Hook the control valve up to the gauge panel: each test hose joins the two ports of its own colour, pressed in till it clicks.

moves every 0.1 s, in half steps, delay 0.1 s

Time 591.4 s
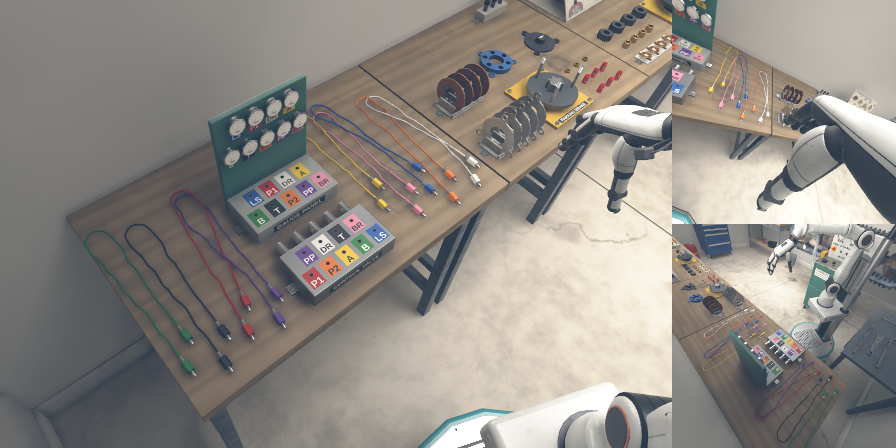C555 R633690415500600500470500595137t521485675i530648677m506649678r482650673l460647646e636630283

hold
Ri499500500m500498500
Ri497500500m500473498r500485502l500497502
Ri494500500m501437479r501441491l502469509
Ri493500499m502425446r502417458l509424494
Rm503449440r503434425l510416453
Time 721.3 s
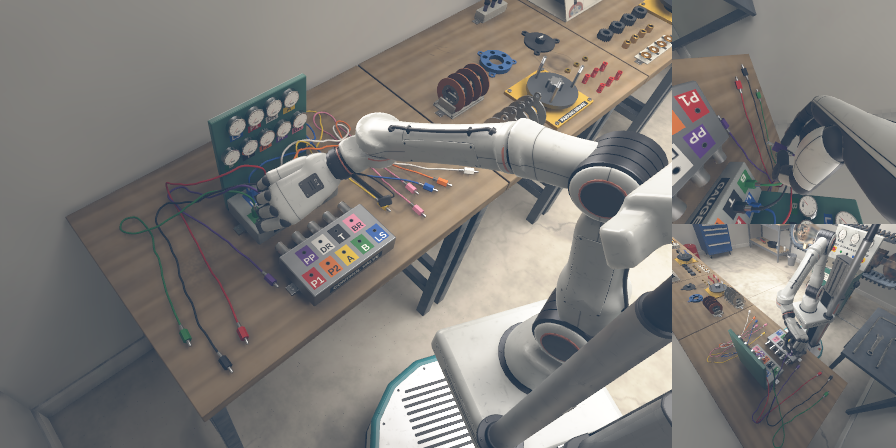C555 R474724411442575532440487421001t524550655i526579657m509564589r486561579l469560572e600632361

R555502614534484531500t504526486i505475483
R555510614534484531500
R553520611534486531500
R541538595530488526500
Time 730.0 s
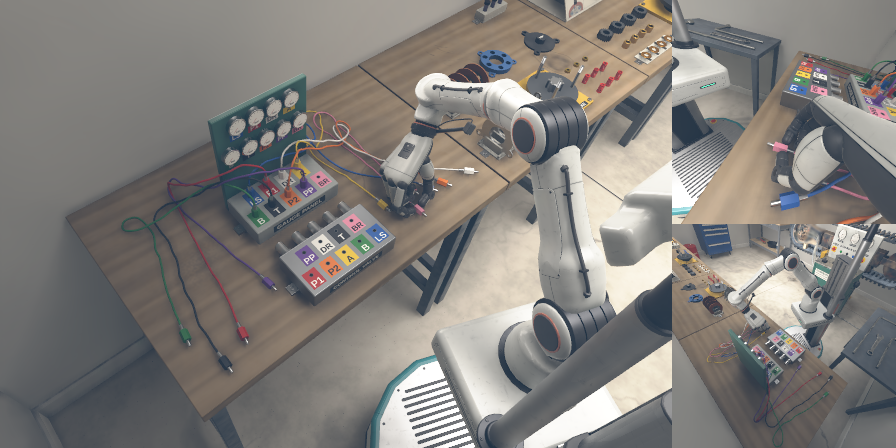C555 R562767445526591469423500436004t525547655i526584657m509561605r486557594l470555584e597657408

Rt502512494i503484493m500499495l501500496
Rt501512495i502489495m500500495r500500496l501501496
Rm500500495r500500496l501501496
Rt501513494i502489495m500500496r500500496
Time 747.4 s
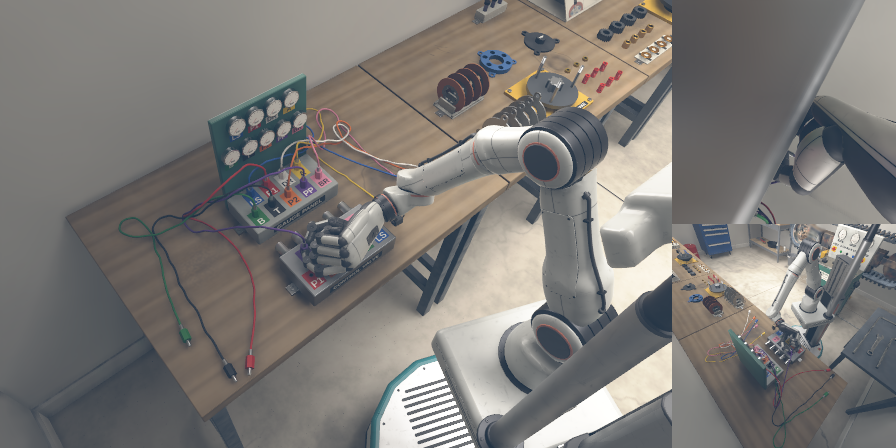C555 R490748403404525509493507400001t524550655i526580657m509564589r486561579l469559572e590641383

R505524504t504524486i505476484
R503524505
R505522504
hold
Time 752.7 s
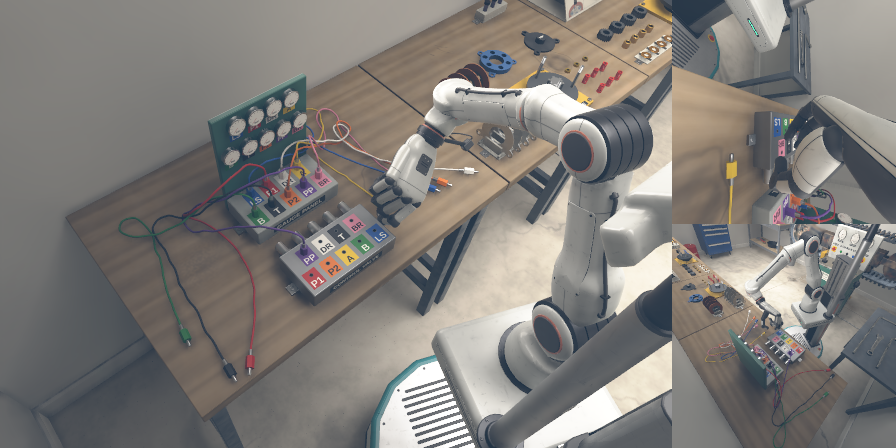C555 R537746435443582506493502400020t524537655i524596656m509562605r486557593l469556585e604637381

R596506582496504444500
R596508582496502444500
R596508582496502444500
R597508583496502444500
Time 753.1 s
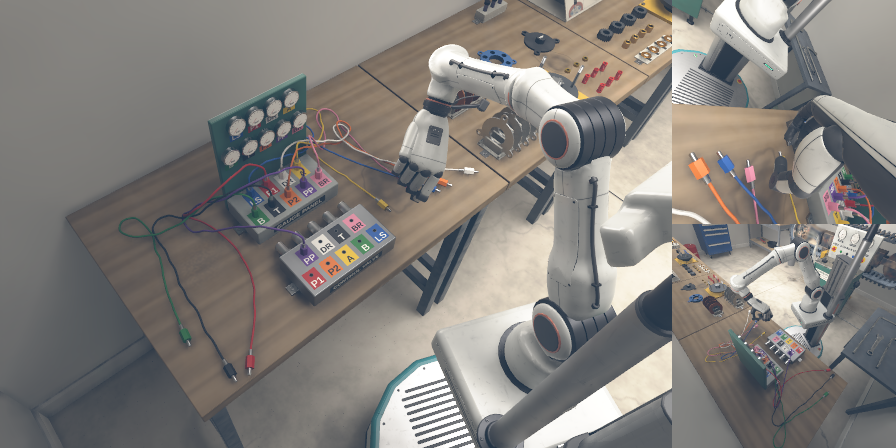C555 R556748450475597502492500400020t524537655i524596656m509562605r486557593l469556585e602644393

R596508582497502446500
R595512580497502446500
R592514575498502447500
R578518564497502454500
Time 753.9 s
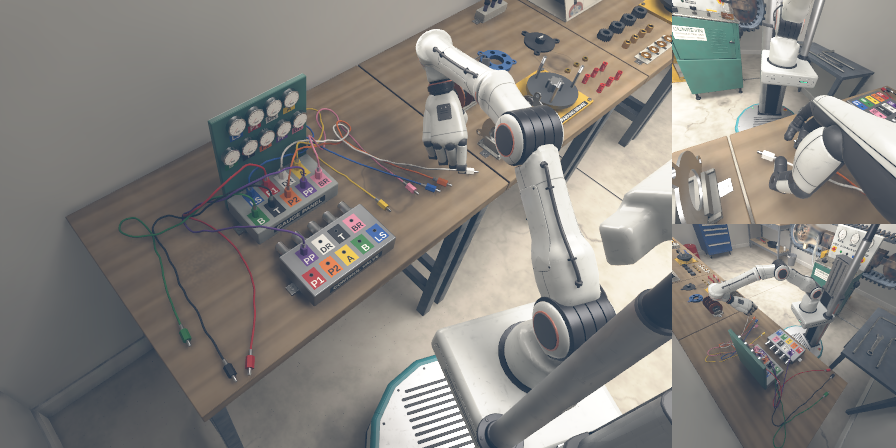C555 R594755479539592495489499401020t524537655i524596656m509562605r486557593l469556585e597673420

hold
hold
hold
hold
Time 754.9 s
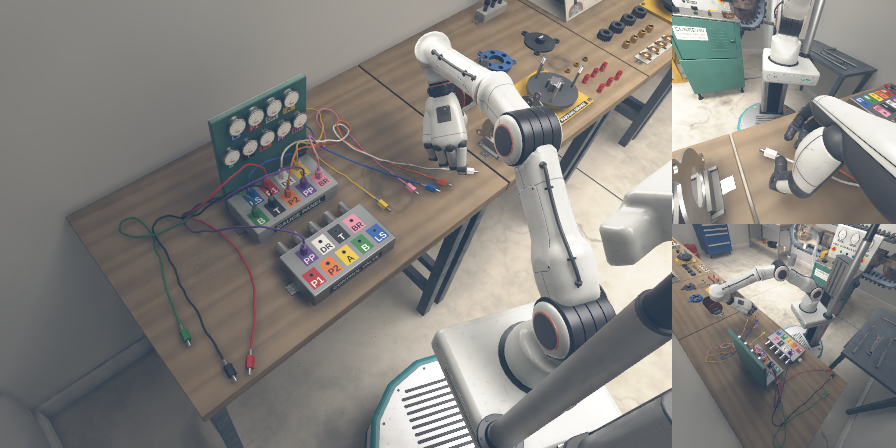C555 R594757480540592496489500401020t524537655i524596656m509562605r486557593l469556585e596673420

hold
R508516497500498500500t500503500i500498500
R514534496t500505500i500495500
R518542496
R518536496i501495500
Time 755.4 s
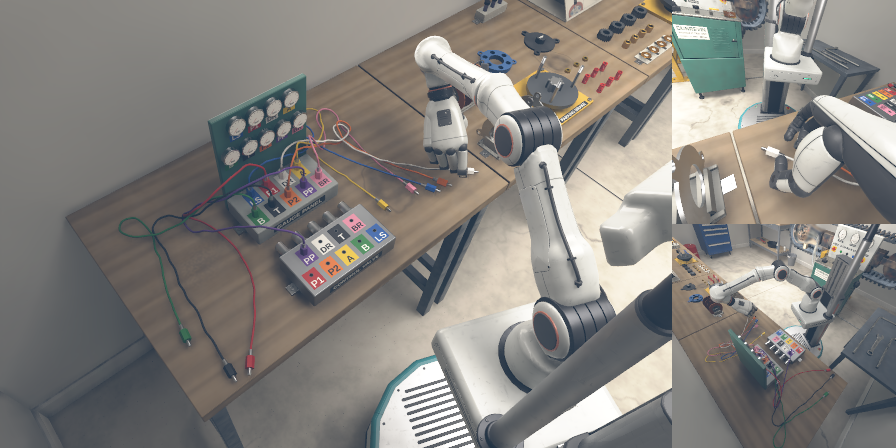C555 R596760479540591496490500401016t524540655i524594656m509562605r486557593l469556585e597674421

R512526497t501501500i501495500
R508516497t500501500i500495500
Rt500503500i500495500
Rt500503500i500495500
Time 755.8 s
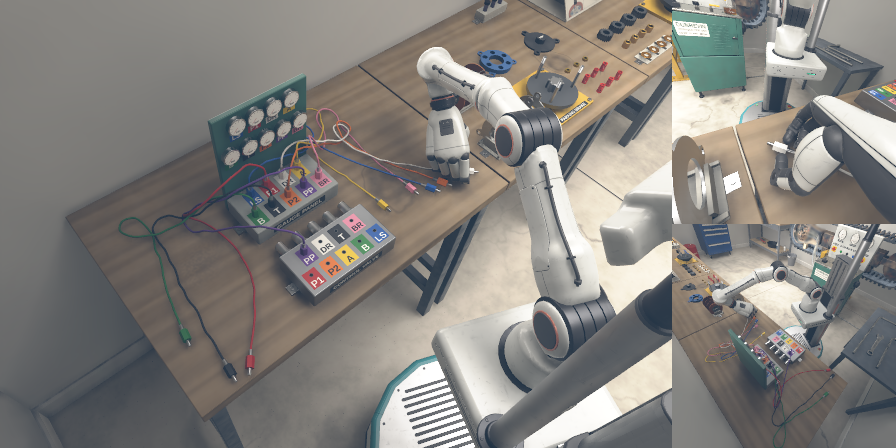C555 R598767479540591496490500401011t524543655i525588656m509562605r486557593l469556585e598675422

Rt500504500i501495500
Rt500504500i501495500
Rt500504500i500499500
Rt501508496i501492495m500500498r500500498l501500498
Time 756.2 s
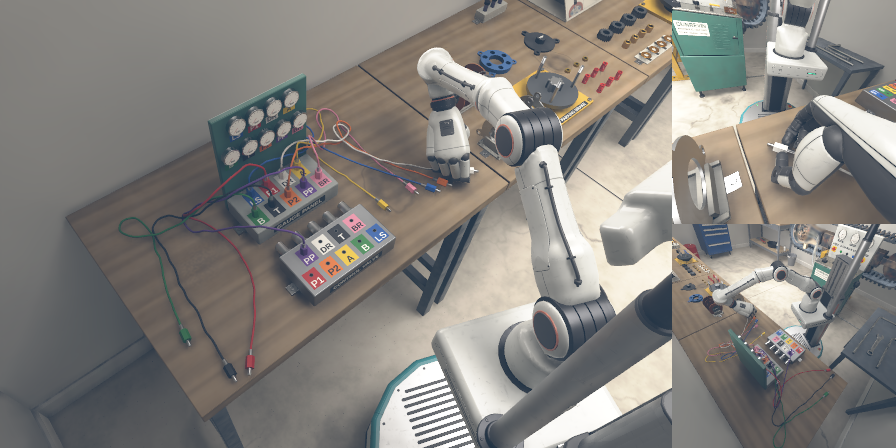C555 R599767479540591496490500401004t524547655i526583657m509562605r486557593l469556585e598675422

Rt502517491i503483489m500500495r500500496l501500496
Rt503517490i504482489r500500496
Rt502517492i503483491m500500495r500500496l501501496
Rm500500496r500500496l501501496
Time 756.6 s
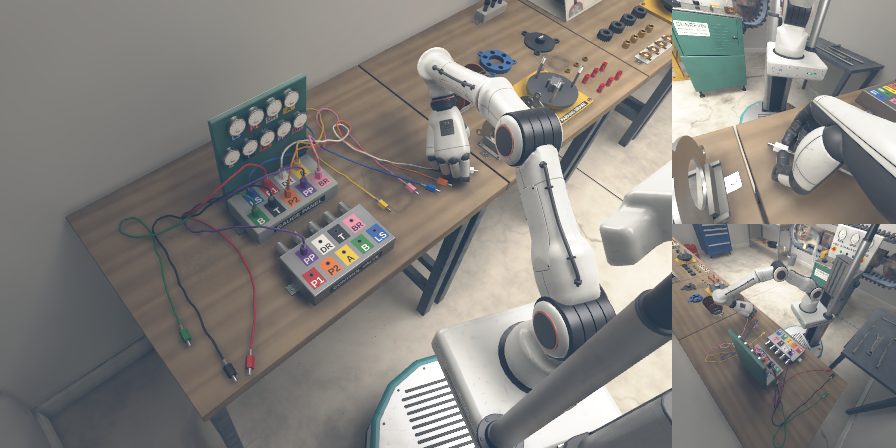C555 R599767479540591496490500401000t525549653i526580655m509562601r486557590l470556581e598675422

Ri503483492m500500496r500501496
Rt501518492i503482491m500500496r500501496l500501497
hold
R502498499t502519490i499482489m500501497r500501497l500501498
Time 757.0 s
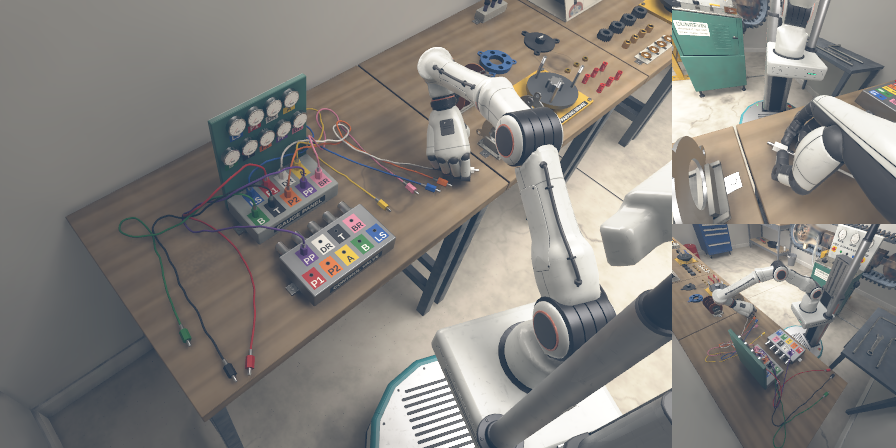C555 R599766479540592496490500401000t525549654i531580656m509562596r486557585l470557577e598675422

R501490497t506521488i492486491m500501497r500502498l500501498
R496476493501500502500i495484490m500501497
R487462487501500506500t506517491i502485491m500501497r499501497l500501498
R470454474503500517500t504512494i503488493m500501497r499501497l500501497
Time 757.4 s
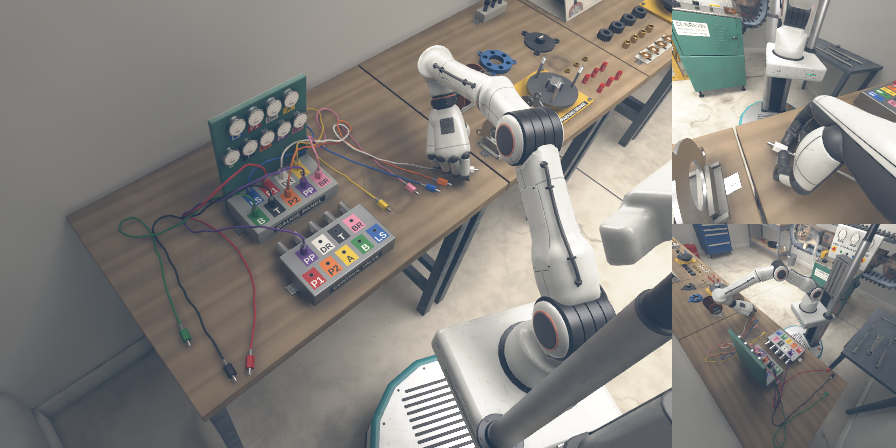C555 R598765479540592496490500401000t524550654i526580657m509563592r486559582l469559574e598674421

R450454458505502527500t504514493i502486492r499502498
R431458442510504539500t503516492i500484490r500502499
R416466430511506547500t503519490i502482489l501500500
R410470424510506550500t504522488i504480487
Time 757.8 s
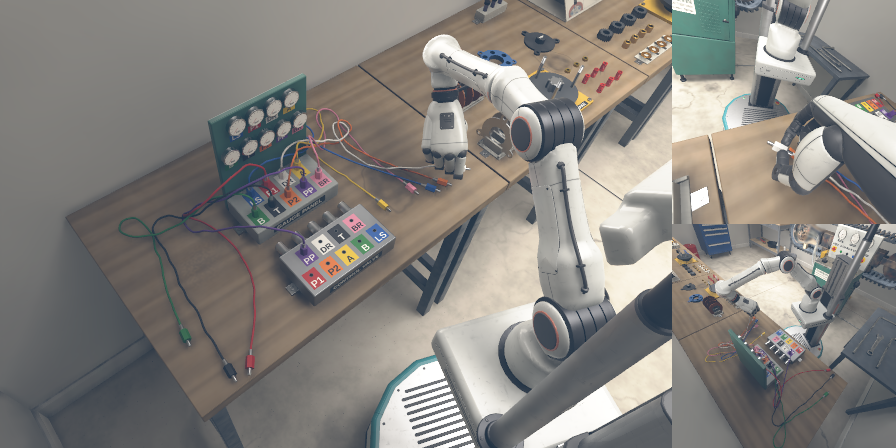C555 R586756471521598501489503401001t525550654i526580656m509564589r486561579l469560572e599659410

R407470424510506553500t504524487i504478485
R405470423510506553500i501477485
R405472423510504553500i503477485
R405472423511504555500
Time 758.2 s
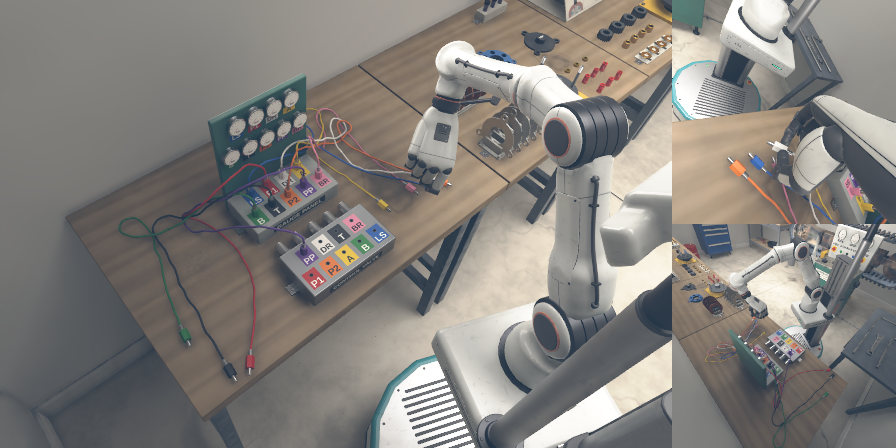C555 R567750457489599509484507402001t525550654i527580657m509564589r486561579l469560572e604643392

R407472424511506555500
R407474424511506555500
R407474424511504555500
R406474422511502555500
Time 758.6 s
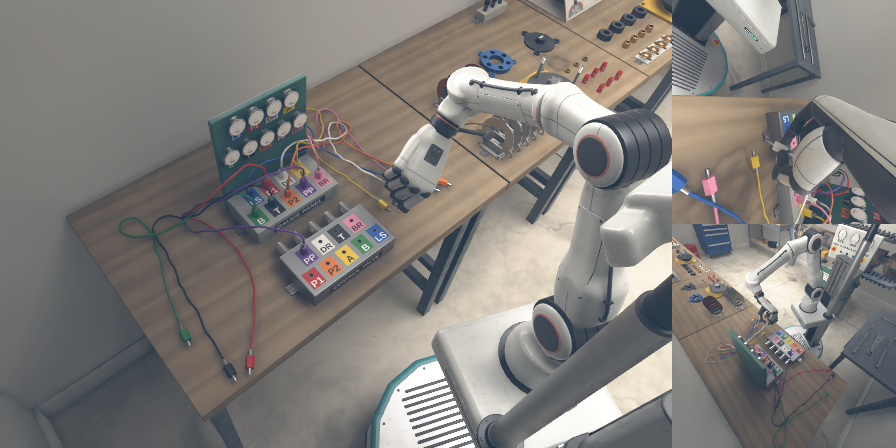C555 R544744441454587519477509403001t525550654i526580656m509564589r486561579l469560572e608634375

R406474422511502555500
R405476423511504555500
R408478425510504553500
R415486435509502549500
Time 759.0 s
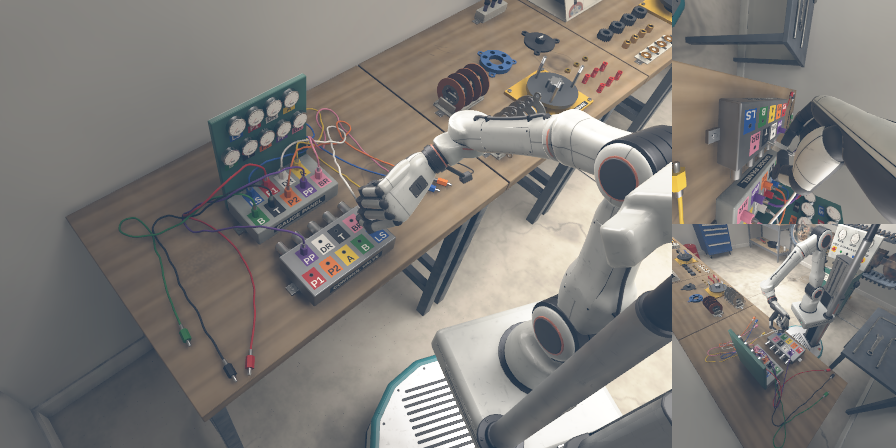C555 R519737423423557528470507405001t525550654i526580656m509564589r486561579l469560572e610631363

R424496451509502541500
R442508468506500529500
R460514485502500518500
R476514496
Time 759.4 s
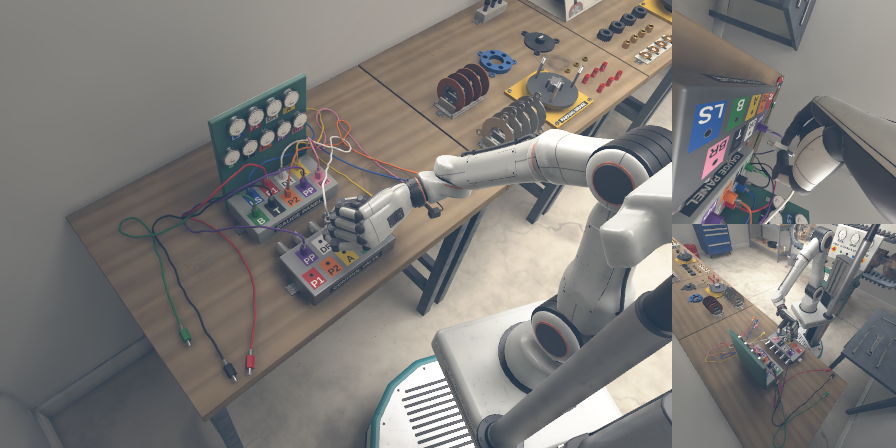C555 R502735412411532533466505406001t525550654i526580656m509564589r486561579l469560572e606631364

R488510500500498504500
R497506499t505522488i504479487
R500502500t504518491i503483490m500501499r499501498l500500499
Rt503514493i502487492m500501497l500501498
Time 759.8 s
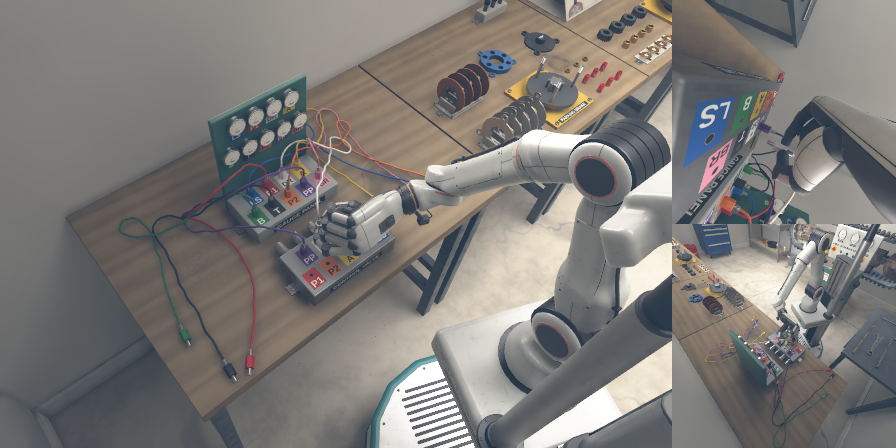C555 R498737411410529533466504406001t525550654i526580656m509564589r486561579l469560572e603633368

Rt503510495i502491495m500501498l500501499
Rm500500501l501500501
Rr500500501
hold
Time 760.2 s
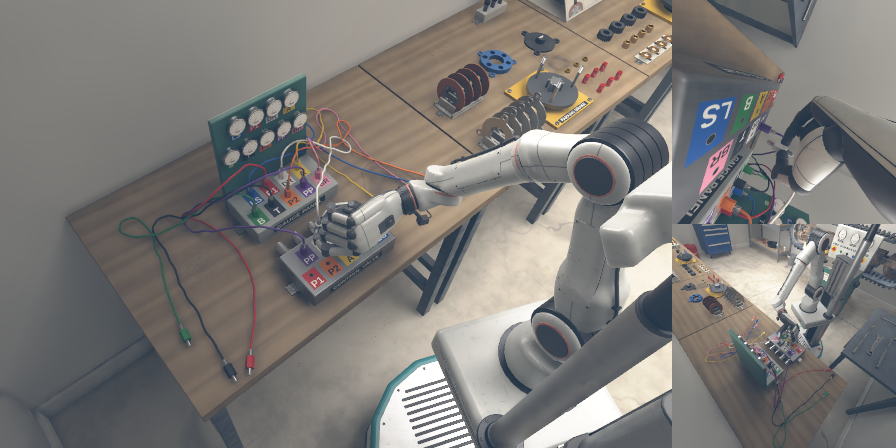C555 R498737411410528533467504406002t526549654i527580657m509565587r485562578l468561570e603633369

hold
hold
hold
R504510500501500502500
R506524499504500502500
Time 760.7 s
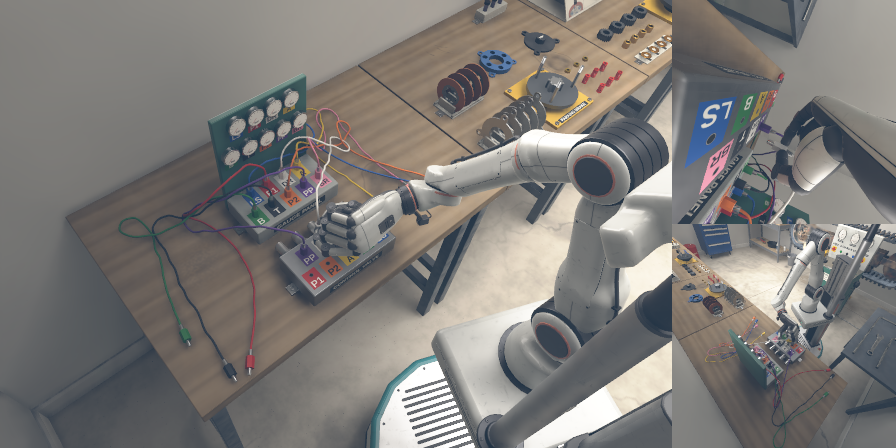C555 R498737411410528533467504406002t526549654i527580657m509565588r485561579l469560571e603633369

R506532499505498504500
R506528499505498504500
R504516500
hold
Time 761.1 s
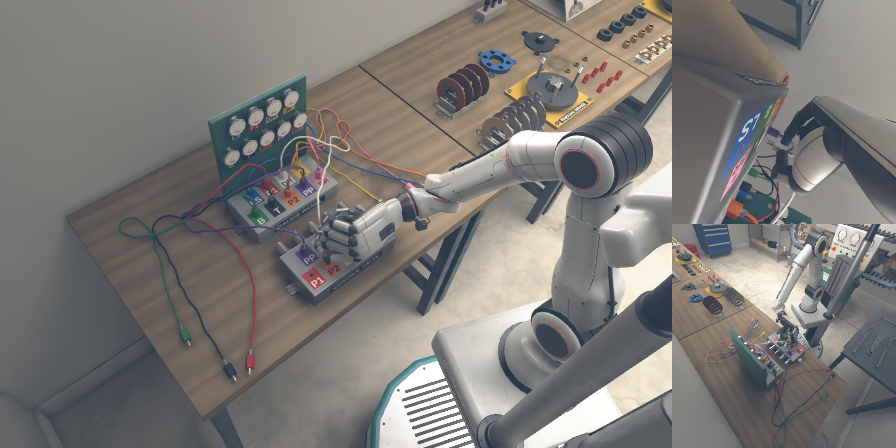C555 R499743411409525533467505406002t526549654i527580657m509565588r485561579l469560571e600635374

R502498499
hold
R502500499
R502506499500502500500
R503514501
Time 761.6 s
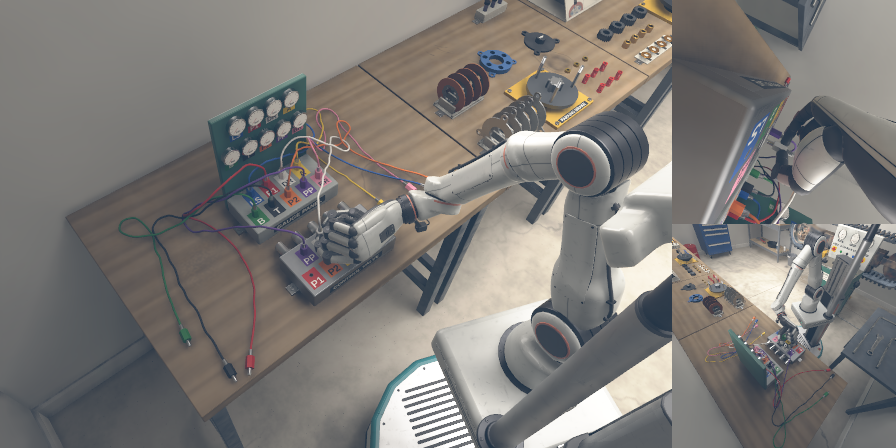C555 R499744411409525533467506406002t526549654i527580657m509565588r485561579l469560571e599635375

R504518500
R506518499
R506514499t502513494i501487493m500499501l501499501
Rt502515493i502485491
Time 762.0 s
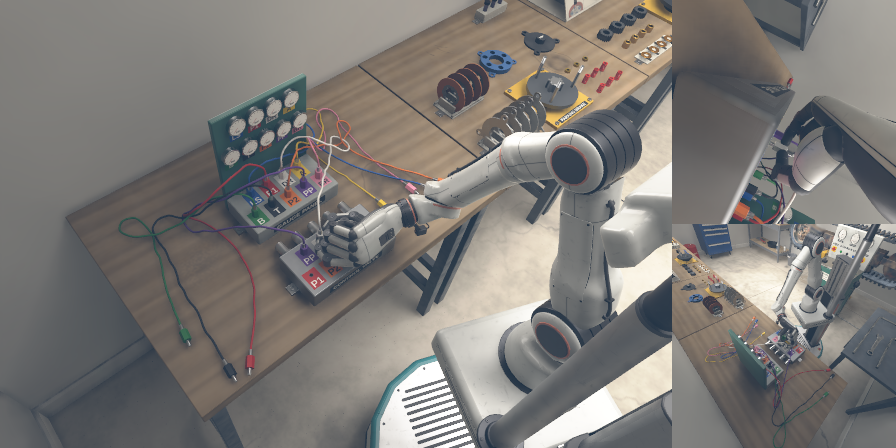C555 R499747411409525534467506406002t526549654i527580657m509565588r485561579l469560571e598637377

R502502499t503518491i504483490
R502502499t503520490i504481488
Rt503522488i502477484
Rt504523487i498475481
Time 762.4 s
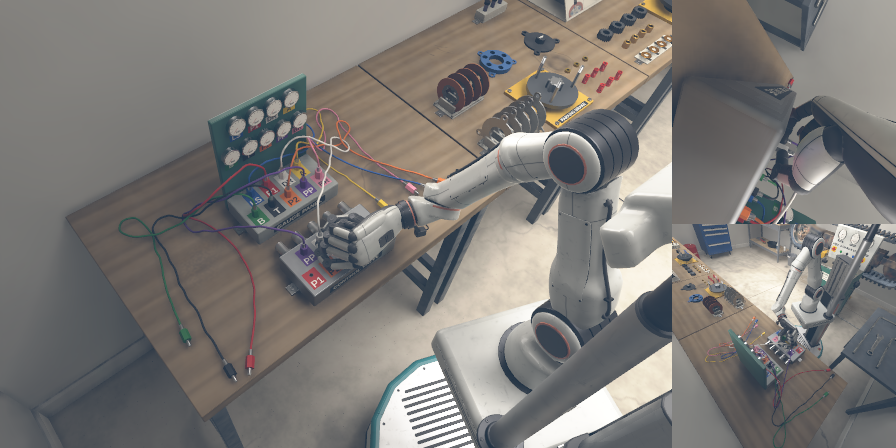C555 R499748411409525534467506406001t525550654i533581658m509564589r485561579l469559572e597637377

Ri503476484
Ri505477485
hold
Rt506522489i504479487
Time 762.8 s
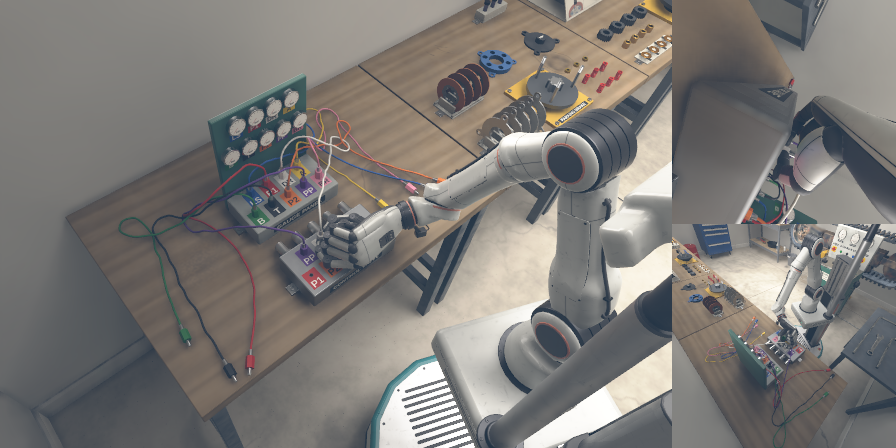C555 R499749411409525534467506406001t523550654i526580656m509564589r485561579l469559572e597637378

Rt506518491i504483490m500501498r500501498l500501499
Rt505513494i502487493m500501497l500501498
Rt505510495i502490494m500501498l500500499
R503502501m500500501
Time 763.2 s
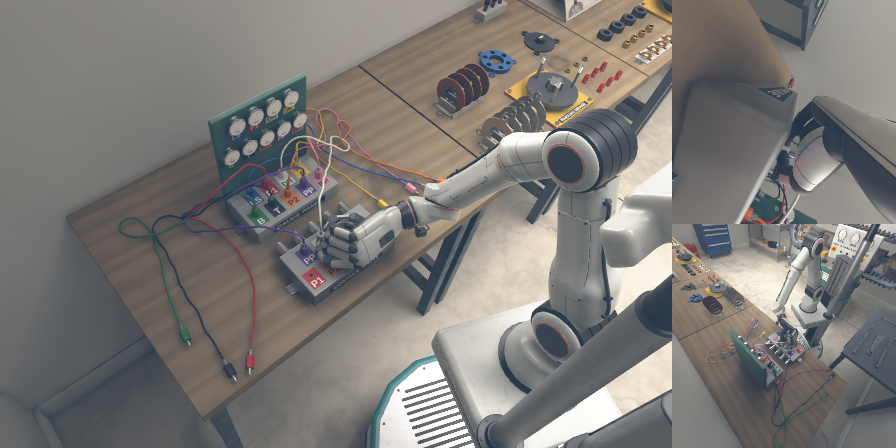C555 R499748411409525534467506406002t524549654i526580656m509565587r486562578l468560571e597637378

R503508501r500500501l501499501
R504516502t503513494i502488493
R507520503t503516493i502485492l501500501
R507520503t504518491i504483490m500499501l501500501
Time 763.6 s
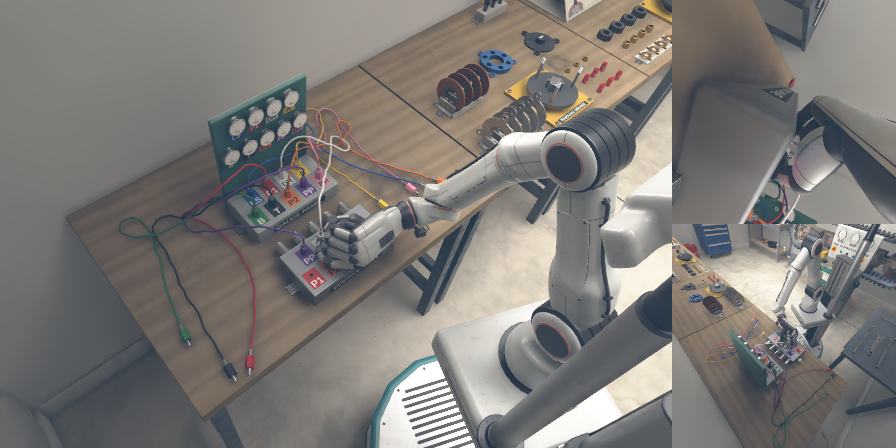C555 R499749411409525533467506406002t525549654i526580656m509565588r486562578l468559571e596638379

Rt504520489i504480488
R504512502t503522487i501477484
Rt502523487i499476483
hold
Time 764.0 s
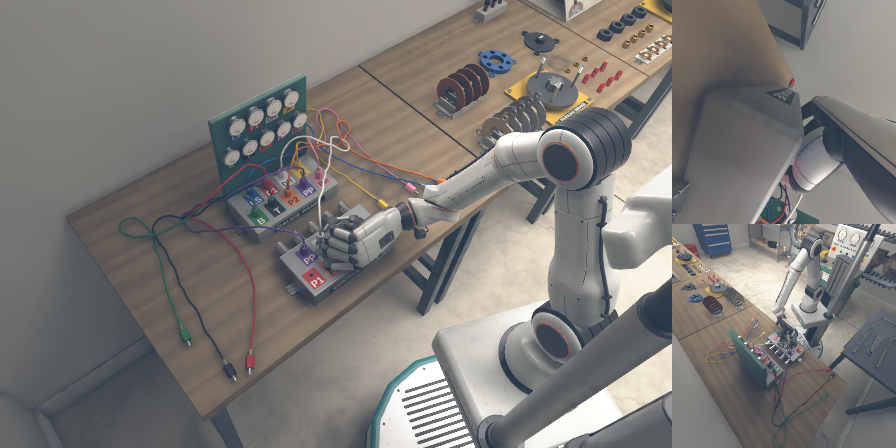C555 R499751411409525533467504406000t523551654i528581657m509564589r486562579l469560572e596638380

hold
hold
R503504501t505518490i504480487
R501502502500500500500t502507497i502492496
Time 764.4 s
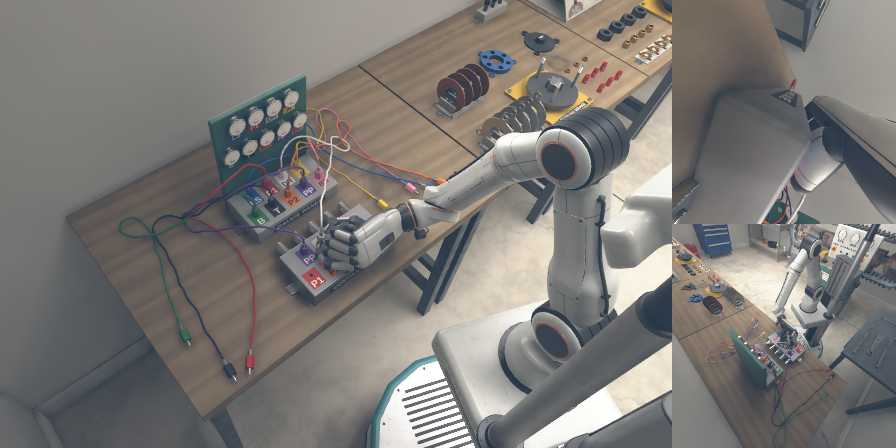C555 R499751411409525533467505406000t521551654i526581657m509564589r486562579l469560572e596639380

R500498500498500501500t499500500i499500500
R500494500t499499500i498501500
R498480501t500498500i499502500
R498466501500500500500t500498500i500503500
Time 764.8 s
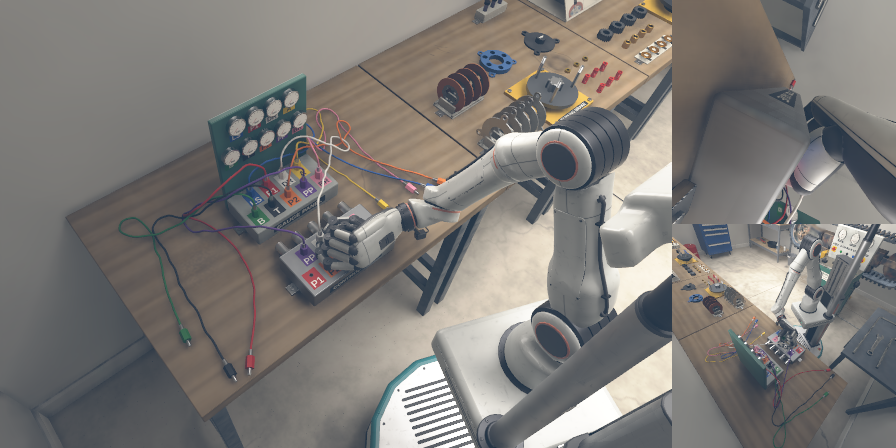C555 R499751411409525533467504406002t522550654i526582657m509564589r486562579l469560572e596638380

R501462502t500495500i499506500m500499502r500499501l500499501
R501468502t501491500i499509499m500499508r500497506l501498505
R501482502t502494500i499506499m500499508r500496508l502496506
Rm500500509r500496506l501498507
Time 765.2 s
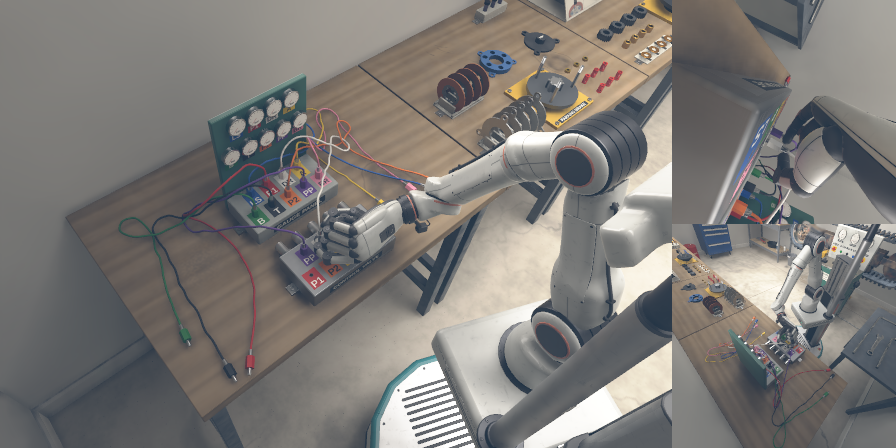C555 R499744412409526533467504406011t522544654i525589657m509563592r486560581l469558574e599635375

Rm499500508r500499507l500499504
R502498499t501501500m499499507r500500506l500500502
Rt501505500i500497500r500500505l501500505
Rt501505501i501495500m500500502
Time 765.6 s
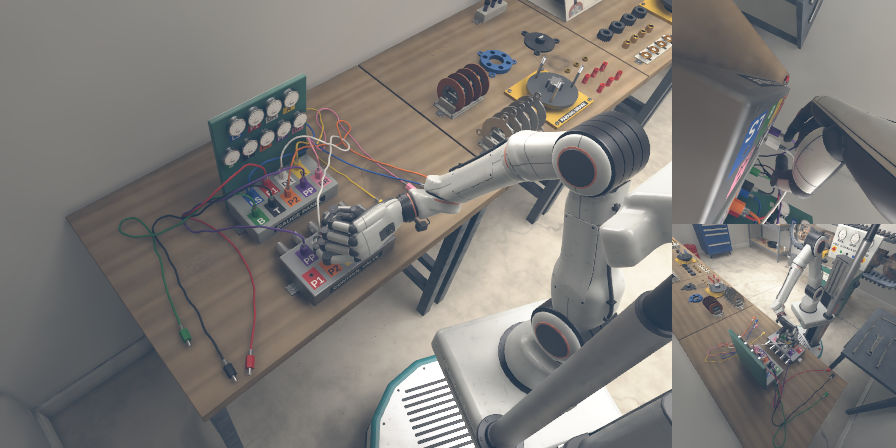C555 R499743412409525533467504406015t524541654i524592656m509562604r486557591l469556580e599635374

hold
Rt500502500i501495500
Rt500502500i500495500
Ri500495500
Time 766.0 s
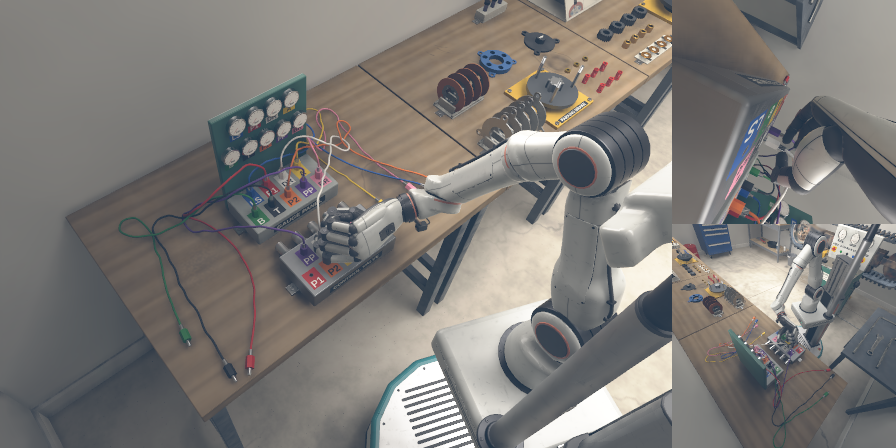C555 R499743412409525533467504406007t525546655i525587657m509561605r486557594l470556585e599635374

Rt500503500i500495500
Rt500504500i501495500
Rt500504500i501495500
Rt500504500i501494500
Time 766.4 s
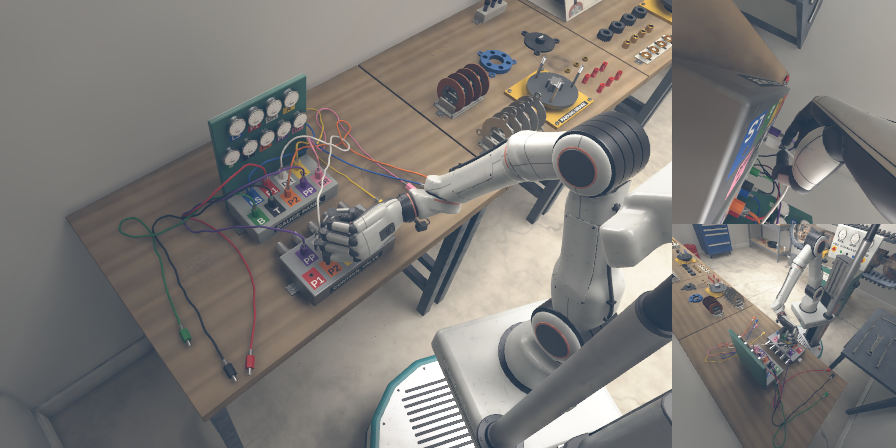C555 R499743412409525533467504406000t525550655i526581657m509561605r486557594l470556585e599635374

Rt500504500i500494500
Rt500503498i500496497l500500499
Rt502513492i503487491m500500496r500501497l500500497
Rt503522487i505480485r500500496l501500496
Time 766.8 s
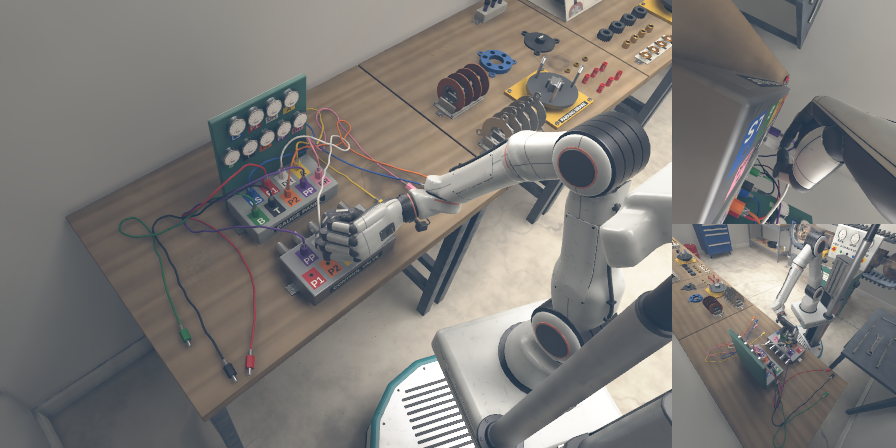C555 R499743412409525533467504406000t524552655i526577658m509561605r486557594l470556585e599635374

R500498500t502520489i503480488m500500495r500500496l501501496
Rm500500495r500500496l501501496
R501498502t503520490i504480488m500500496r500500496l501501497
Rt503521489i504479487m500500496r500501496l500501497
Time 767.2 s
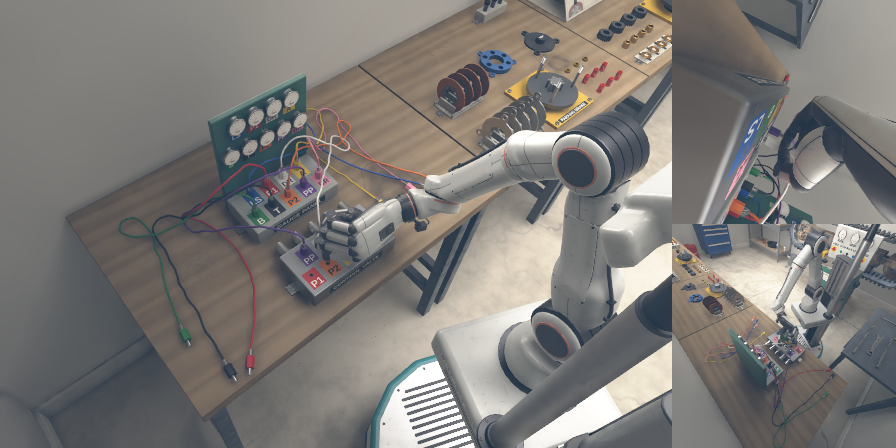C555 R498743412409525533467504406000t525554654i527576656m509562600r486557589l470556580e599635374

Rt503522488i504478486m500500496r500501496l500501497
Rt503523488m500500496r499501496l500501497
Rt503523487i505477485m500501496r499501497l500501497
R503500501
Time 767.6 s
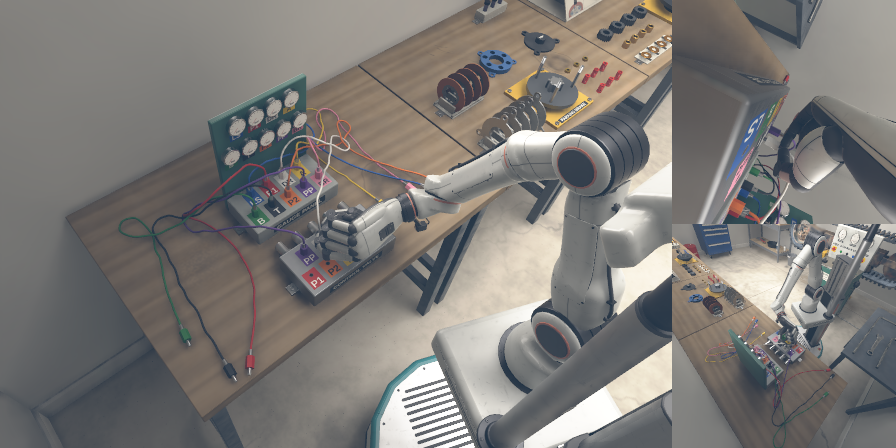C555 R498743412409525533467504406000t525555654i527576657m509562594r486558584l470558576e599635374

R504504500t503524486i505476484m500502498r500502498
R504510500
R504518500t504525485i506475483m500501498r500502498l500501499
R504524500
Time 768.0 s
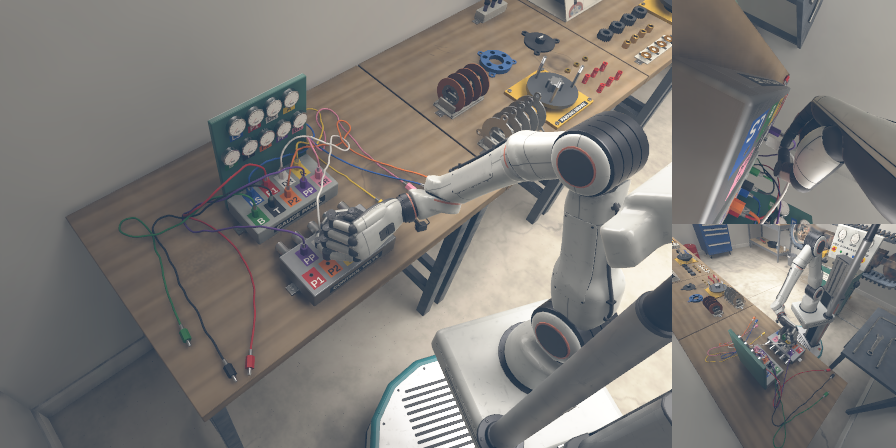C555 R499743412409525533467504406000t524555654i526576657m509564590r486560581l469559573e599636375

R506528501
R506526501
hold
hold
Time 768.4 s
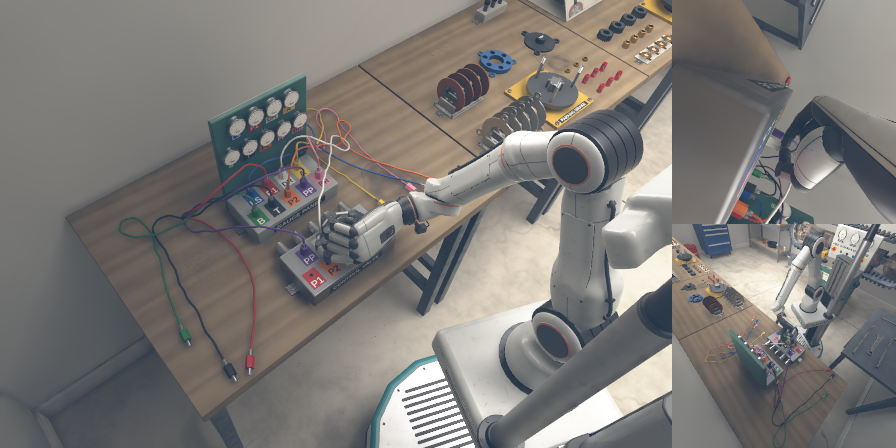C555 R499745412409524533467504406000t522555654i526576657m509564589r486561580l469560572e598636377

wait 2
R503514501t506524486
R506506499t505515492i504484489m500500503r500499502l501499502
R515494493500500500500t503497498i500504496m500497509r500499505l502496505
R524478485500500500500t502484502i498517499m500498514r500497512l501498507
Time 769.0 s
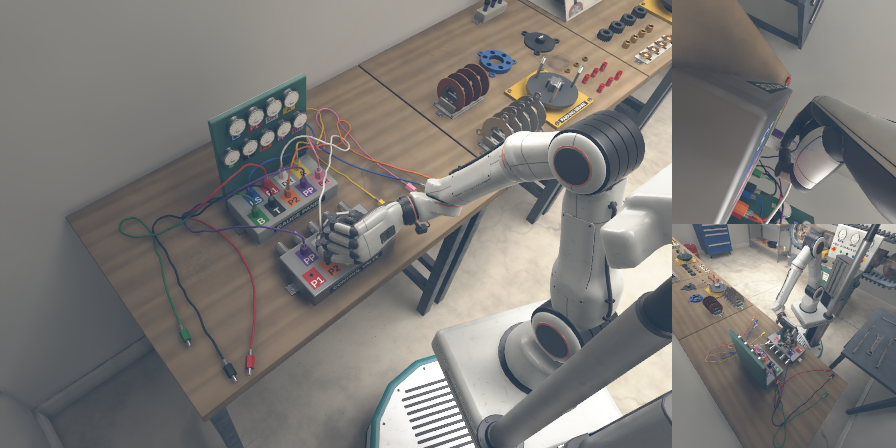C555 R499745412409525533466504406000t523555654i526577657m509564591r486560581l469559574e598636376

R520454471496502498500t500481503i497519500l500499505
R508436460489506493500t499486503i498514502m500500507l500499502
R486422447484510489500t500496499m500500503r500500503l500500502
R466412439479512485500i500500501l500500502
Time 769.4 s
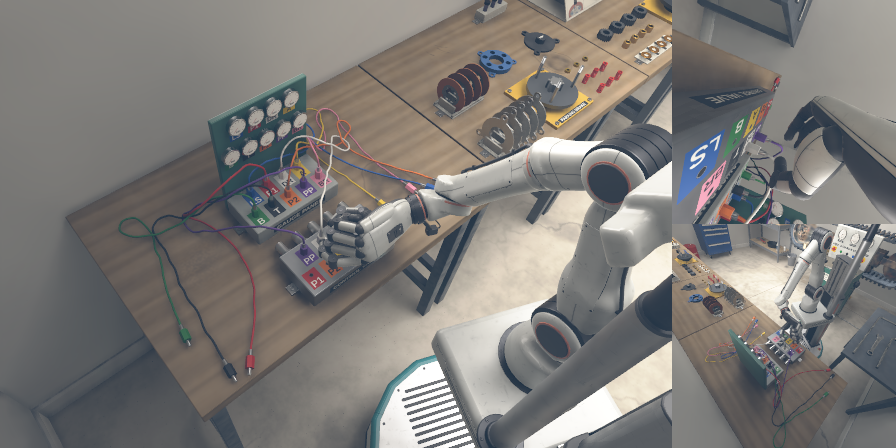C555 R502735405411531535463500407021t524537656i524596656m509561605r486557592l469556580e606632364

R455412432475514483500i500499500l500500502
R448416429471516480500l501500502
R443434425466518476500l501500502
R441456421461520475500
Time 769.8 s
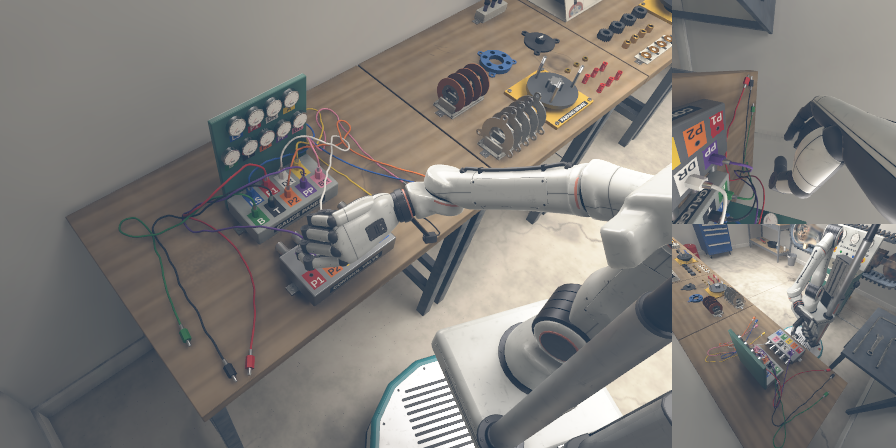C555 R492718390422550538451489414020t524537655i524595657m509562605r486557594l469556583e621629343

R441480421458522474500l500499501
R441498424456524471500l500499501
R447518434456526471500
R456532445456526471500
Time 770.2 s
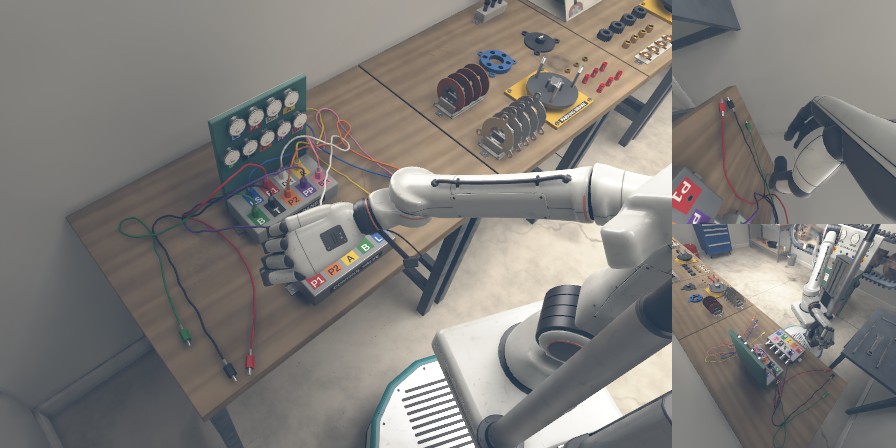C555 R480717373443576531432477430020t524538655i524595657m509562605r486557594l469556584e624629344

R465546456454524472500
R471556464453526470500
R474562469453526470500
R475562471453526470500
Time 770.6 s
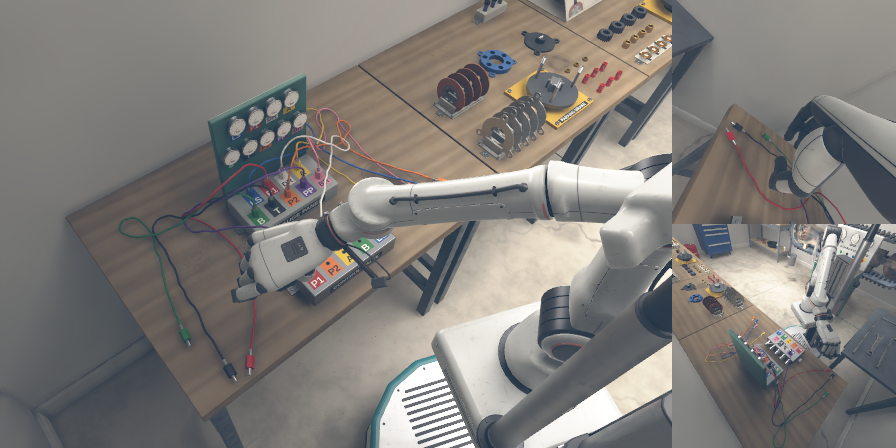C555 R474728363468594510414476455020t524538655i524595657m509562605r486557594l469555584e611629349

R476562470455526469500
R476560470455526469500
R476562470456528471500
R478562472460526473500
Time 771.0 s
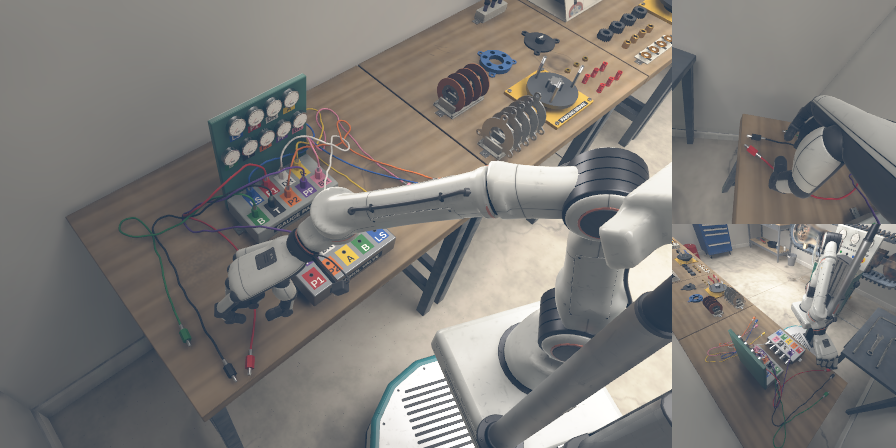C555 R469742354491598481403487480020t524538655i524595657m509562605r486557594l469555584e594632353

R482556476468520480500
R488550481477514486500
R495536489487508494500
R500522493494504499500
